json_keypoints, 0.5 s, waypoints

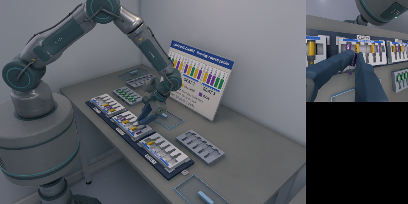R 358 -300 72, -34 42 -84, 43 86 26, 10. Base. Camera -257 -972 718, 61 60 -52, 69 -72 -1
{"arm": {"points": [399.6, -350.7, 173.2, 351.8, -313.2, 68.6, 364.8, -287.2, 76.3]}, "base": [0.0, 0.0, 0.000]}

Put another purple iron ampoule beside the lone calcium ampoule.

{"arm": {"points": [362.7, -457.0, 170.6, 305.4, -435.2, 66.6, 310.4, -409.3, 72.7]}, "base": [0.1, 0.2, 0.000]}
